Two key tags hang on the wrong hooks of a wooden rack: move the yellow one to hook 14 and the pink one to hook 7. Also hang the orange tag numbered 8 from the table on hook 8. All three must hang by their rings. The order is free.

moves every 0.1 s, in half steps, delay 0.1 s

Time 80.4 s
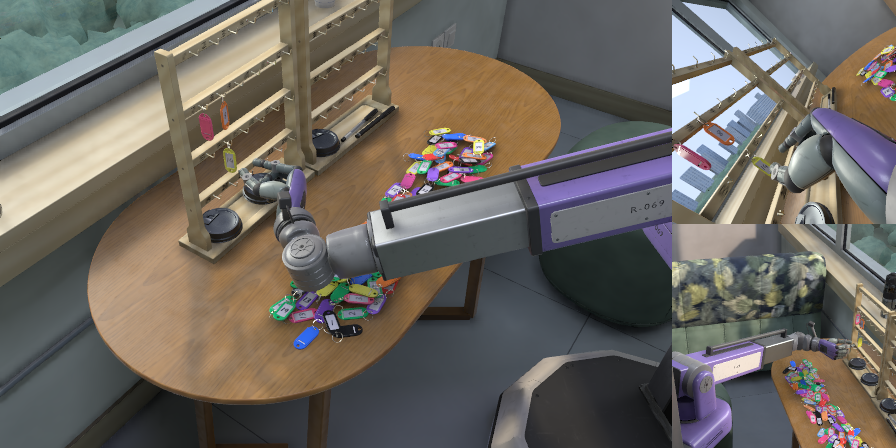C543 R471675468419500558558499581004t515531622i516564623m507536586r491532578l481533570e519672418

R556484461
R548488469
R533490480
hold
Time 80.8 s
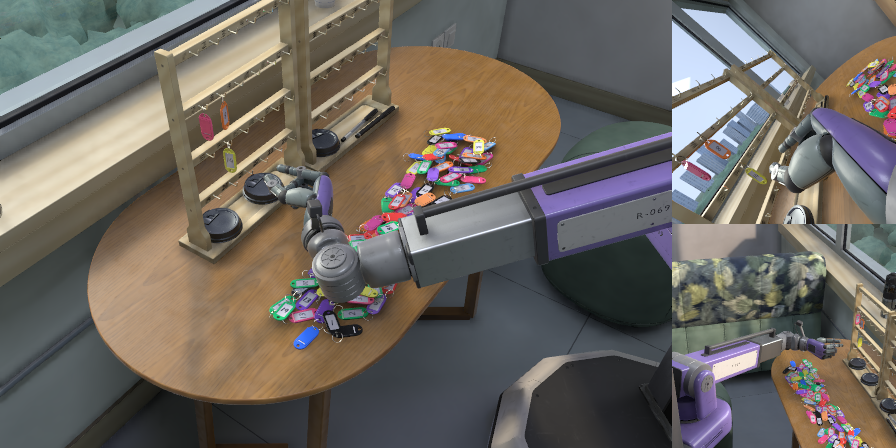C543 R480673462419500558558499581004t515531622i516564623m507536586r491532578l481533570e529670413

hold
hold
hold
hold
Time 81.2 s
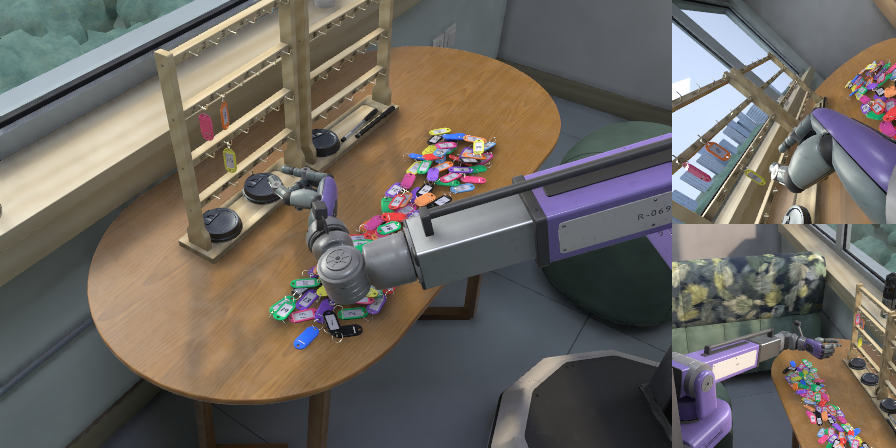C543 R480673461419500559559499581004t515531622i516564623m507536586r491532578l481533570e529670412

hold
hold
hold
hold
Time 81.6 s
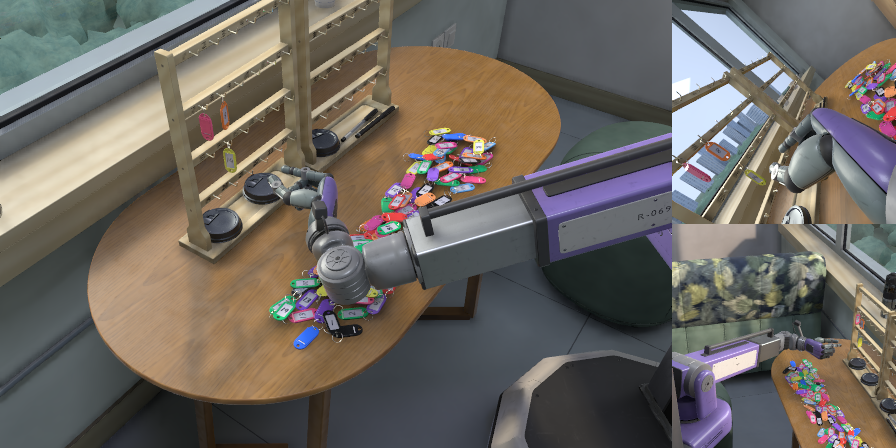C543 R480673461419500559559499581004t515531622i516564623m507536586r491532578l481533570e529670412

hold
hold
hold
hold
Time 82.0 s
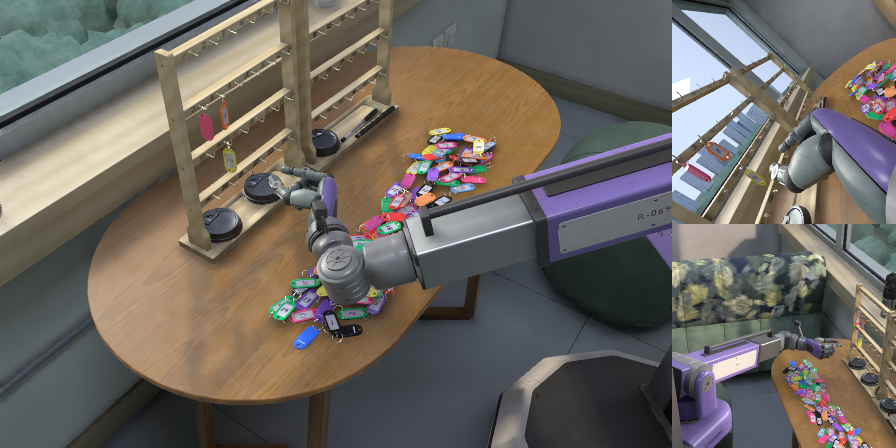C543 R480673461419500559559499581004t515531622i516564623m507536586r491532578l481533570e529670412

done
